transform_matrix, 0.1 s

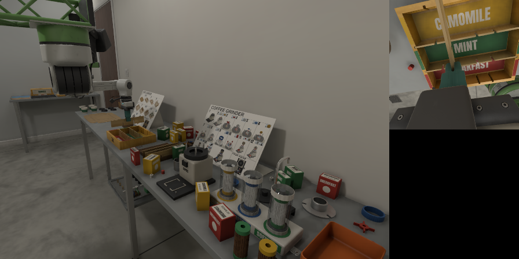R 681 499 134, 0 -1 -100, 1 -100 1, 3. Base. Camera 228 -823 483, 58 76 -30, 80 -60 1
matrix: 1.000 0.013 0.000 0.681 0.013 -1.000 -0.011 0.499 0.000 0.011 -1.000 0.134; gripper: 0.003
base: 0.000 0.000 0.000

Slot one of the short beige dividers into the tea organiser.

matrix: 1.000 0.013 0.000 0.677 0.013 -1.000 -0.002 0.534 0.000 0.002 -1.000 0.113; gripper: 0.000
